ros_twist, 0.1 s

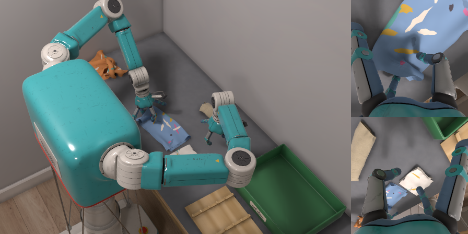R 457 -174 150, 0 1 -100, -100 -1 0, 50, tips 0 -32 123, 96 0 109, 0 32 123, -95 0 110. L 350 160 20, 4 -24 -97, 14 -96 24, 43, tips 0 28 123, 96 0 109, 0 -28 123, -96 0 108. Base. Camera -270 -937 1484, 37 53 -76, 83 -55 2

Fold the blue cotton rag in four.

right_twist: {linear: {x: 0.000, y: 0.000, z: 0.000}, angular: {x: 0.00, y: 0.00, z: 0.00}}
right_gripper: {position: 0.050}
right_thumb: {thumb_x: 0.000, thumb_y: 0.000, thumb_z: 0.000}
right_index: {index_x: 0.000, index_y: 0.000, index_z: 0.000}
right_middle: {middle_x: 0.000, middle_y: 0.000, middle_z: 0.000}
right_ring: {ring_x: 0.000, ring_y: 0.000, ring_z: 0.000}
left_twist: {linear: {x: 0.000, y: 0.003, z: -0.010}, angular: {x: 0.28, y: 0.02, z: 0.00}}
left_gripper: {position: 0.043}
left_thumb: {thumb_x: 0.000, thumb_y: 0.000, thumb_z: 0.000}
left_index: {index_x: 0.000, index_y: 0.000, index_z: 0.000}
left_middle: {middle_x: 0.000, middle_y: 0.000, middle_z: 0.000}
left_ring: {ring_x: 0.000, ring_y: 0.000, ring_z: 0.000}
cmd_vel: {linear: {x: 0.000, y: 0.000}, angular: {z: 0.00}}
